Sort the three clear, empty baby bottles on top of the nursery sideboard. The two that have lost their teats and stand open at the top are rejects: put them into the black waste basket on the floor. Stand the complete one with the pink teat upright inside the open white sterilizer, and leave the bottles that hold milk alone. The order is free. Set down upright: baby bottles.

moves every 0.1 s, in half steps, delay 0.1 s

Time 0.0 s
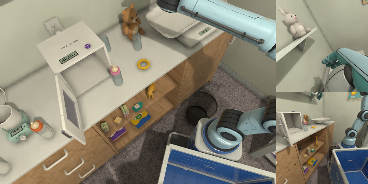C560 R506600433444543571578500562114t518487647i525624648m505625649r485625645l467623622e605601314

hold
R500500500t500503501i500496501m500496500r500496500l500497501
R500502500499500498500t500507501i500493501m500493500r500493500l500495503
R500514500494498496500t500510501i500491500m500490500r500490500l500493504
R499528503489496493500t500511500i500491500m500490500r500490500
R497548505482494489500t500510500i500490500m500489500r500490500l501494503
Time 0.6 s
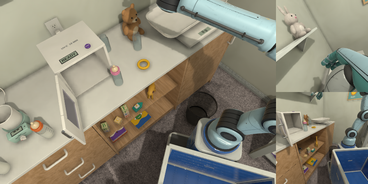C560 R506601433444544570578499562105t518495648i525616650m505618649r485618645l466618625e605601314

R494568506475492483500t500501500i500499500m500499500r500494500l500496502
R492586509470488478500t500509501i500495500m500497500r500494500l500494502
R491596509465486478500t500501500i500499500m500498500r500499500l500499500
R491600511463486477500t500502500i500496500m500495500r500498500l500499500
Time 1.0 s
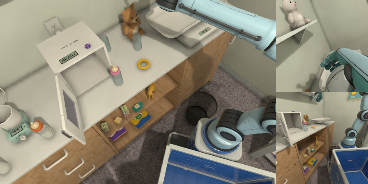C560 R505611433445557562575501566090t518502649i525609649m505611649r485608645l467610629e603601315

R489600512463484478500t500500499i500497500m500496500l500501500
R487604513463484478500t500506500m500498500
R487604513462482481500t501519499i500491500m500495499r500499500
R486606515461480484500t500500499i500500499m500499500
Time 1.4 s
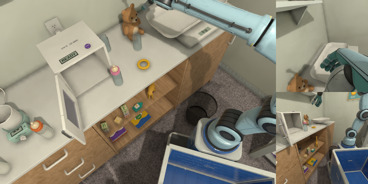C560 R504629434449574543570506571081t518507648i525605649m505605649r485606645l468607630e598600318

R483604518461480485500t500495500i500502500
R480606521462478487500t499490500
R474606523463478489500m500501500
R467604528463476491500
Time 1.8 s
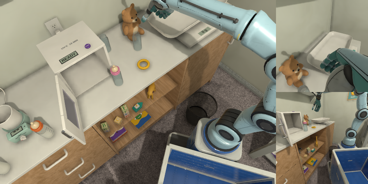C560 R501647436453586520562516576079t518508648i525604649m505604649r485606645l468607630e591600324

R460600532465476495500
R458588533468478498500
R461572530475482500500
R472548522482486502500
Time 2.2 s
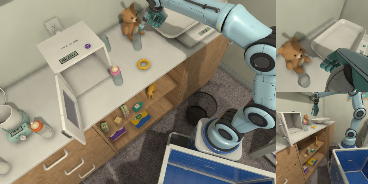C560 R495664440455589496553530579080t518507648i525605649m505605649r485605645l468607630e581602335

R482528515
R490512508
R495504504498498501500
R498502501
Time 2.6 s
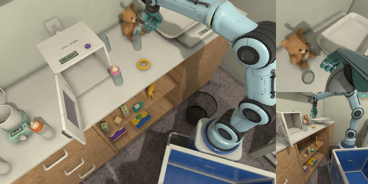C560 R491670442455588485547537580080t518507648i525605649m505605649r485605645l468607630e577604342

hold
hold
R497506503
R492512507
R483528512
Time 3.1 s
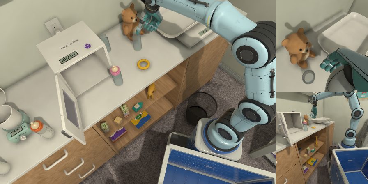C560 R491671442455588485547538580080t518507648i525605649m505605649r485605645l468607630e576604342

R474540517
R468556519
R467566521t500502500i500499500m500498500r500498500l500498500
R472572518t500503500i500500499m500499500
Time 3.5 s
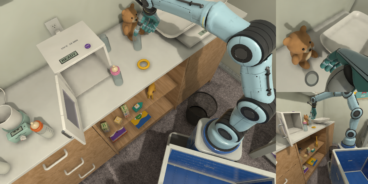C560 R487677445455588485547538580080t518507648i525605649m505605649r485605645l468607630e573605345

R477570514t500509500i500497500m500498500r500495500l499496500
R484562508t500502500i500498500m500497500r500498500
R491550505m500499500r500497500
R494534502t500508500i500494500m500497500
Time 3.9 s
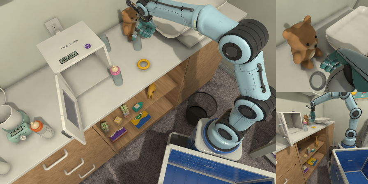C560 R483688448455588485547538580072t518513648i525602649m505602649r485601645l467603630e569608350

R499522503t500501500i500499500m500499500
R498510501t500503500i500498500m500498500
Rt500496500i500501500
hold
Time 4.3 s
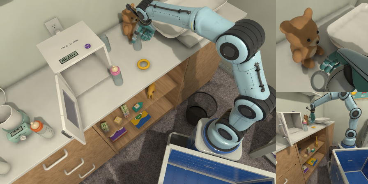C560 R483693448455588485547538580067t518515648i525600649m505600649r485600645l467602630e568609351

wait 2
Rt500502500i500498500m500498500r500498500l500498500
Rt500505500i500495500m500495500r500495500l500494500
Rm500495500
Rt500504500i500495500m500495500r500495500l500495500
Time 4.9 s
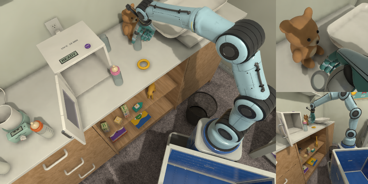C560 R482693448455588485547538580066t518514648i525598649m505598649r485598645l467599630e568609351

Rt500504500i500495500m500495500r500495500l500494500
Rt500504500i500495500m500495500r500495500
Rt500504500i500495500m500495500r500495500l500495500
Rt500504500i500495500m500495500r500495500l500494500
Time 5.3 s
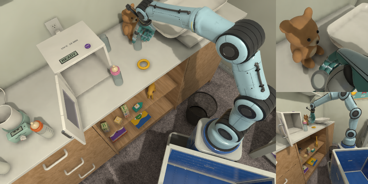C560 R482693448455588485547538580054t518519648i525591649m505591649r485592645l467592630e568609351

Rt500499500i500499500m499500500r500495500
Rt500504499i500499499m500500499r500496500l501498500
Rt500509498i500497499m500499499
Rt501512498i500495499m500497499
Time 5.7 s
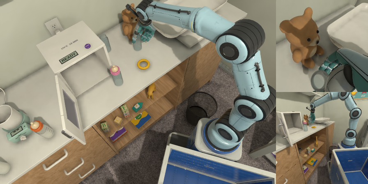C560 R482693448455588485547538580052t518519648i525589649m504590649r485586645l467586630e568609351

hold
R500492500i500493499m500495499r500499500l500499500
R500482500t500509499
R500464500
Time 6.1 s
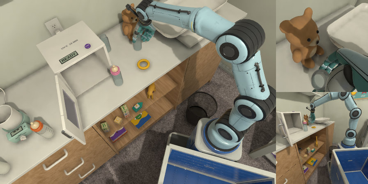C560 R483693448455588485547538580049t518522647i525589649m504590649r485584645l468587630e568609351

R500448500
R500438500
R500436500
R500448500
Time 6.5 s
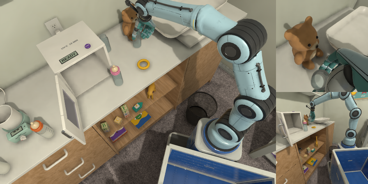C560 R483686448455588485547538580049t518522647i525589649m504589649r485584645l468586630e569608350

R500460500
hold
R500490500
hold
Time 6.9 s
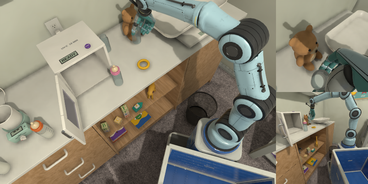C560 R483679448455588485547538580049t518522647i525589649m504589649r485584645l468586630e569607349

R500498500
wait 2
R509494495
R522486491
R546476479500502500500
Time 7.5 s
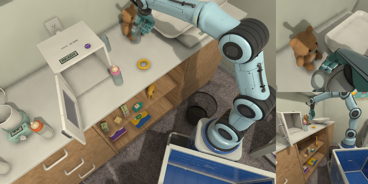C560 R483678448455588485547538580049t518522647i525589649m504589649r485584645l468586630e569607349

R569468467
R594466452
R611470442500502500500
R621480432
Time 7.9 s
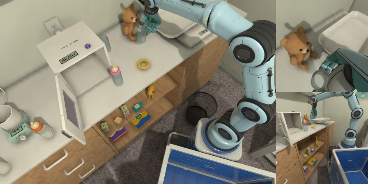C560 R492674443455588485548538579049t518522647i525589649m504589649r485584645l468586630e577604342

R623490425499502498500
R622502424499502498500
R622510422
R622518424499502498500
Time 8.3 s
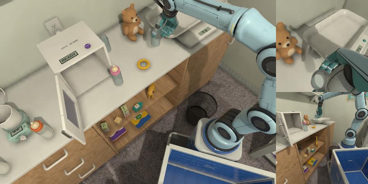C560 R512671432454588486549538579049t518522647i525589649m504589649r485584645l468586630e591601326

R620524424499502498500
R618534425499504498500
R617544427499504498500
R615554432499506498500
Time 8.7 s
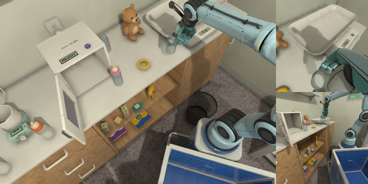C560 R532675419454588487550538578049t518522647i525589649m504589649r485584645l468586630e603602308

R613566439499506498500
R605578448499508498500
R599592456499508498500
R589602468499510498500
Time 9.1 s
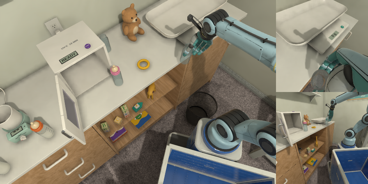C560 R551685409453588488552538576049t518522647i525589649m504589649r485584645l468586630e608606292

R582612479499508498500
R571622491499508498500
R563628498499508498500
R555634507
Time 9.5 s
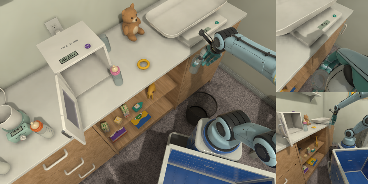C560 R565703405453588490556538574049t518522647i525589649m504589649r485584645l468586630e605609285

R548636511501506497500
R546636516501506497500
R542638520
R540638520502506499500
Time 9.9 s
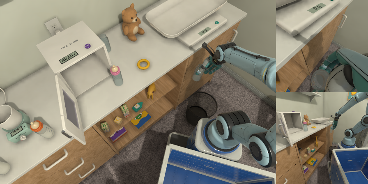C560 R573726406453588491558538572049t518522647i525589649m504589649r485584645l468586630e599609294

R540638520502506499500
R540638520502506499500
R539638523501506497500e491532632
R539640523501508497500e497542638
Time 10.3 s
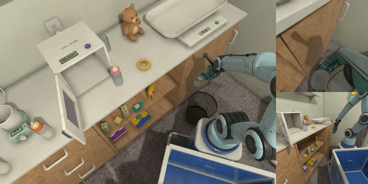C560 R580748410453588493560538570049t518522647i525589649m504589649r485584645l468586630e596610313

R537636523501508497500
R537626522502508499500e507542647
R532612519502508499500e508546632
R531606517500508500500e511552621
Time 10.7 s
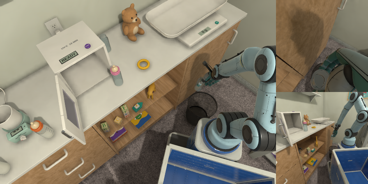C560 R586771414453588494563538568049t518522647i525589649m504589649r485584645l468586630e596617337

R532612519500508500500e515568615
R534624520500510500500
R535636522502510499500
R532640521502510499500
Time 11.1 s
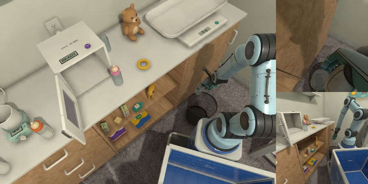C560 R591789417453588496566538565049t518522647i525589649m504589649r485584645l468586630e598627357

R530642520502510499500
R525640517
R520632515501506497500e520616603
R514616510501506497500e514604588
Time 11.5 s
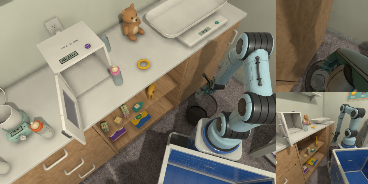C560 R596812420452588499569538562049t518522647i525589649m504589649r485584645l468586630e602645377

R509588508
R504560505
R501532504
hold
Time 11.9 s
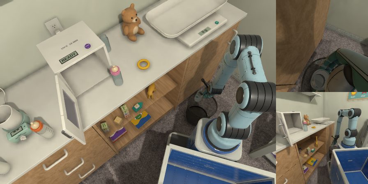C560 R598828421453588500570538560049t518522647i525589649m504589649r485584645l468586630e604659389

R500504500
hold
R500500500
hold
R501508502
R501520502
